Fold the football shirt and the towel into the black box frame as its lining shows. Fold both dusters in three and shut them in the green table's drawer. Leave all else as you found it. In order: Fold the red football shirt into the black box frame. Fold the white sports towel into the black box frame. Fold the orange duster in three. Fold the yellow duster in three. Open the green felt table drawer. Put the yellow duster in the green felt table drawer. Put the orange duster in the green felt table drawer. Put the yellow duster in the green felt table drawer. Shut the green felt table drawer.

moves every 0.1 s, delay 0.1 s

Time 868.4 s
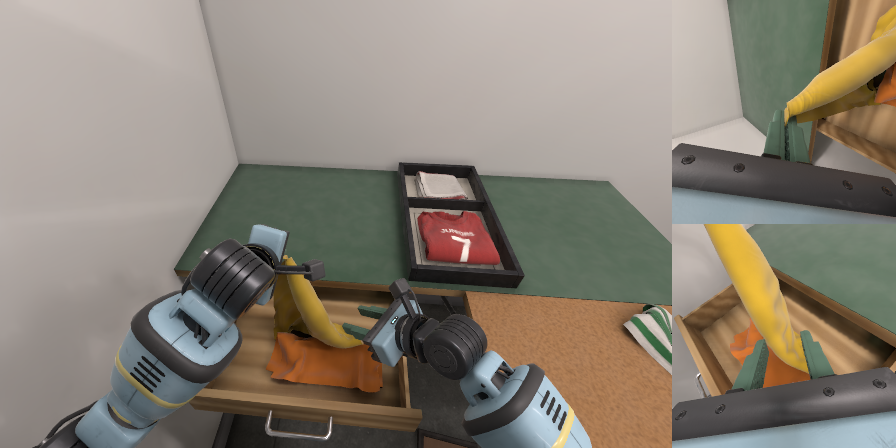C542 R510639334435554553564500577040e591622242 L476607347506565576474575439002e424618268 E505542

hold
hold
R500498501500499501500 L500500500497500495500
R500497502501498502500 L501500499494500491500
R500497503502497502500 L501500499493500489500
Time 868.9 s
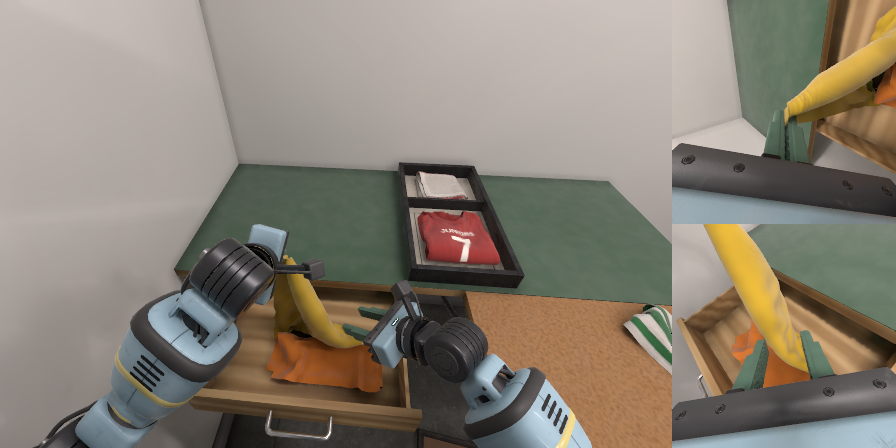C542 R510639334435554553563501577040e591622242 L476607347508566575476574438002e424618268 E505542

R501498502502497502500 L501501499493500488500
R501497502502497503500 L501500500493500488500
R501497502502497503500 L501500500493500489500
R501496502502498503500 L501500500493500489500
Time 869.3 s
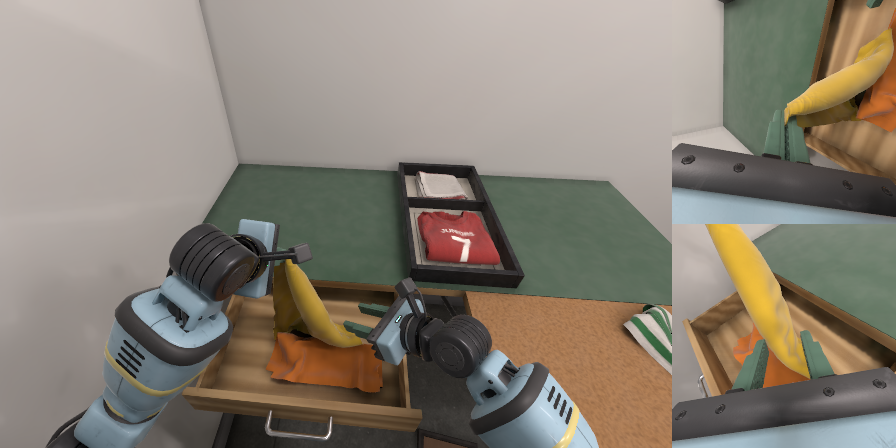C542 R510637335430549551559501580040e594621244 L477607347522571567491570429002e426619267 E505542

R501497502501498502500 L501500499493500488500
R500497502501497502500 L501500499493500488500
R500497502502497503497 L501500499493500489500e508502498
R501497502502497503500 L501501499492500489500
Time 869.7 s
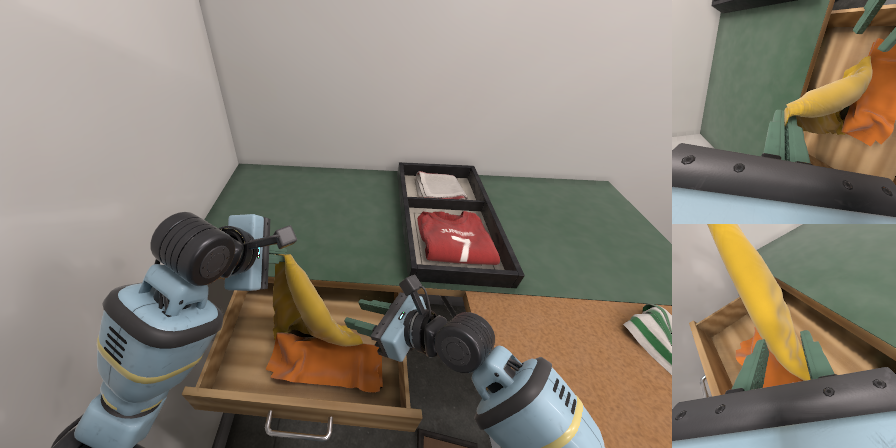C542 R510636336426546550556501583040e596619245 L477607347534573559502562422002e428620266 E505542

R501497502502497503500 L501500499492500488500
R500497502502497502500 L501500500493500488500
R500497502501497502500 L501500500493500489500
R501497502501497503500 L501500499493500489500
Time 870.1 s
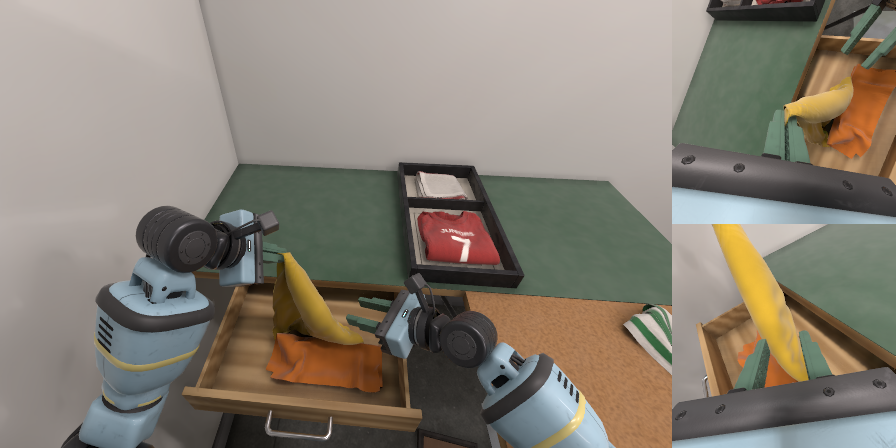C542 R510635336422541547552501585037e597618247 L477608346547572551512552415002e431620266 E505542

R501497502502498503500 L501500499493500489500
R500497502502498503500 L501500500493500489500
R500496502502497503500 L500500500493500488500
R501497502502497503500 L500500500493500488500
